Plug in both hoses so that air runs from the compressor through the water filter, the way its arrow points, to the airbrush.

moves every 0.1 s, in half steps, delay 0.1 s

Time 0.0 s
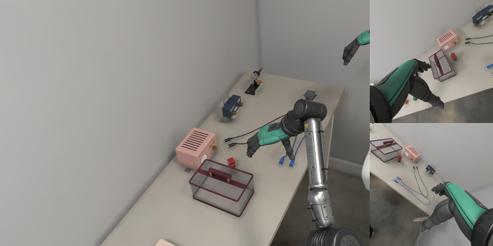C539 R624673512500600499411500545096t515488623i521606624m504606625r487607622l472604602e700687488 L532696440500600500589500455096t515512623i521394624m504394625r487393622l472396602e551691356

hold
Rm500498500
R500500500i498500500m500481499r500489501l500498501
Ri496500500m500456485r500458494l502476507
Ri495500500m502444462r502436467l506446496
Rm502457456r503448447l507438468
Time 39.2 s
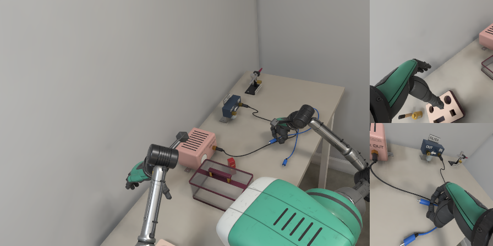C539 R549753515482598497479500598000t517537605i520553607m506544563r490542556l478541551e620755457 L442696418500600499580500441096t515512623i521394624m504394625r487393622l472396602e446691332

R471492545501540502500
R470492543500540500500
R470492543500540500500
R472492545501540502500
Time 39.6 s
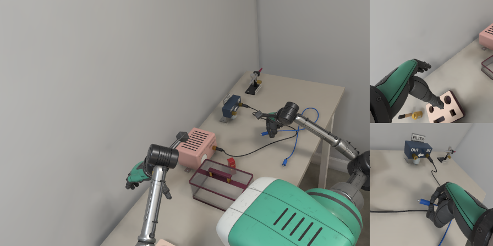C539 R543752525482598501507500600000t517537605i520553607m506544563r490542556l478541551e615746465 L442696418500600499580500441096t515512623i521394624m504394625r487393622l472396602e446691332

R472494545502540501500
R470494543502538501500
R470492543501538502500
R471492545501538502500
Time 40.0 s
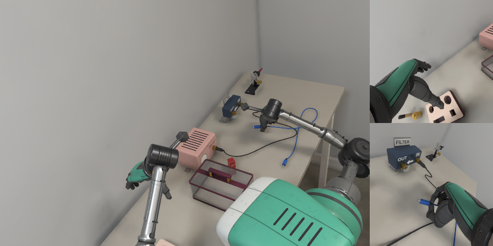C539 R537750534482598507533499594000t517537605i520553607m506544563r490542556l478541551e607735471 L442696418500600499580500441096t515512623i521394624m504394625r487393622l472396602e446691332

R471492545500540500500
R470494543500538500500
R469494541501534502500
R470494537501528502500e441468518
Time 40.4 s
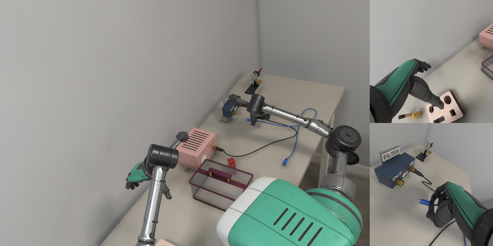C539 R531749543484598511557500582000t517537605i520553607m506544563r490542556l478541551e595725476 L441696418500600499580500441096t515512623i521394624m504394625r487393622l472396602e446691332

R473496530500518500500
R476498519500510500500
R486498510
hold
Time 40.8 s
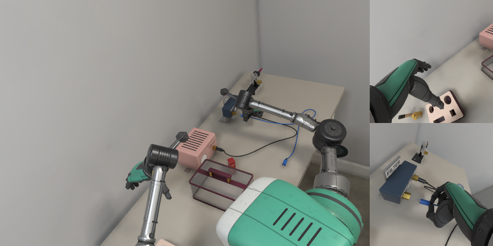C539 R526749549485598513567500575000t517537605i520553607m506544563r490542556l478541551e586721478 L441696418500600499580499441096t515512623i521394624m504394625r487393622l472396602e446691332

hold
hold
hold
hold
hold
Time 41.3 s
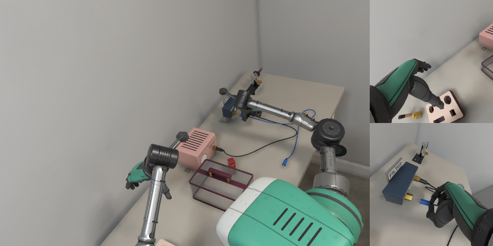C539 R526749549485598513567500575000t517537605i520553607m506544563r490542556l478541551e587721478 L441696418500600499580499441096t515512623i521394624m504394625r487393622l472396602e446691332

R495498503500504500500
R487500507500508500500
R486500508
R489500505
R490498503
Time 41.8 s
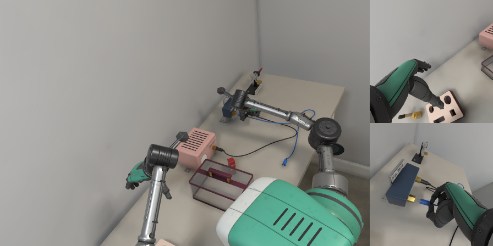C539 R524749550486598514569500572000t517537605i520553607m506544563r490542556l478541551e583720479 L441696418500600499580499441096t515512623i521394624m504394625r487393622l472396602e446691332

R490498503500502500500
R488500503500504500500
R488500503
R486498502501502502500
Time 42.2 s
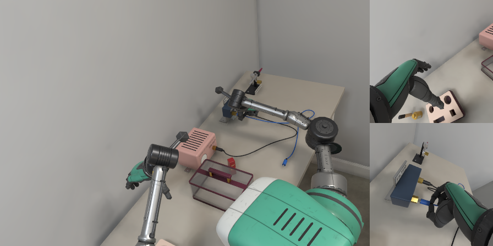C539 R522749551486598514571500571000t517537605i520553607m506544563r490542556l478541551e580719479 L442696418500600500580500441096t515512623i521394624m504394625r487393622l472396602e446691332

R486498504501502502500
R488498503502502499500
hold
hold
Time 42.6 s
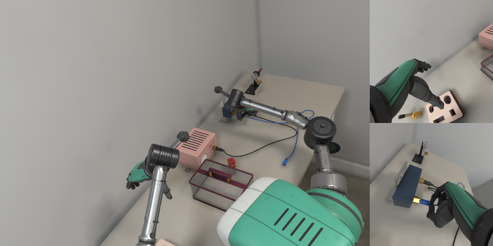C539 R522749551486598515572500569000t516537605i519553608m506544563r490542556l478541551e579718479 L442695418500600500580500441096t515512623i521394624m504394625r487393622l472396602e446691332

R484498502500500500500t503512494i502488492m500501499r500501500l500501500
R479498506500502500500t503514493i502486491
R475498507500502500500i503485490
R475500507500502500500t505513493
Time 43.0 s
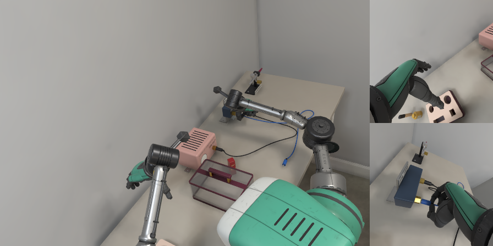C539 R521748552486598515573500568000t515539605i519554608m506545562r490543556l478542551e577718479 L442695418500600500580500441096t515512623i521394624m504394625r487393622l472396602e446691332

R474500505500502500500
R474498503
hold
hold
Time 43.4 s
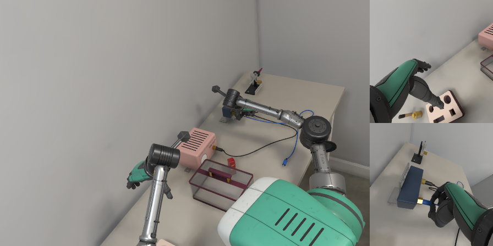C539 R520749552487598515575500566000t514540604i519555609m506545562r490543556l478542551e575717479 L443695418500600500580500441096t515512623i521394624m504394625r487393622l472396602e446691332

hold
R486498502500494500500t505510495i503485491
R494498502502490499500t505508496i503486492
R502498499502488499500t505507496i503487493
R506498498500490500500i502488494
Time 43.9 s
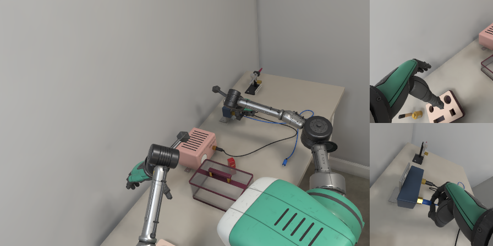C539 R520749552486598515572500569000t515539605i519555609m506545562r490543556l478542551e578718479 L442696418500600500581500441096t515512623i521394624m504394625r487393622l472396602e446691332

R506500498499492498500t504507497i502489494
R506498498499494498500t503507497i502490494
Rt502507497
hold
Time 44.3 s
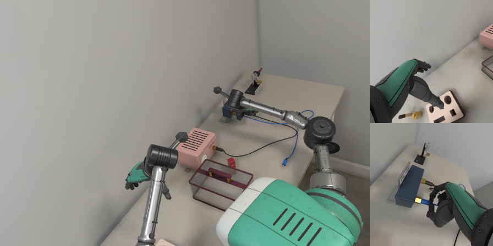C539 R521749552486598514569500572000t517538606i523554609m506545562r490543556l478542551e580719479 L441696418500600499581499441096t515512623i521394624m504394625r487393622l472396602e446691332

Rt501506497i498491494
hold
hold
R502500499t501505497i501493495m500500501
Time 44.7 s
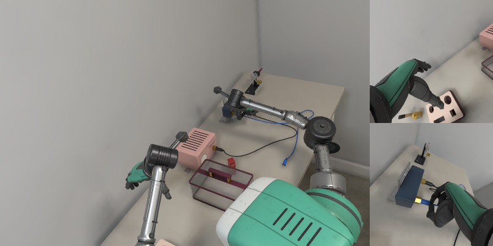C539 R521749552486598514569500572000t517537606i519553609m506545562r490543556l478542551e580718479 L441696418500600499581499441096t515512623i521394624m504394625r487393622l472396602e446691332

R502500499t501500499i500501497m500500503r500500503l500500502
Rt501494502i499509499m500499506r500498507l501497505
R503494497t501492502i499511500m500499507r500498508l501498504
R505476497t500491502i498511501l501498506
R508458492500496500500t500495500i499505501r500499503
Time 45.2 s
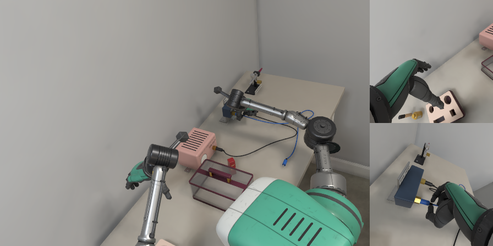C539 R522748552486598514569500572007t518531607i518562608m507544569r490541563l479540556e580718479 L442696418500600499580499441096t515512623i521394624m504394625r487393622l472396602e446691332

R515460479500482500500t500499499i500501500m500500505r500500502
R524478467500470500500
R531496461500462500500r500500501l500500501
R531504459500460500500
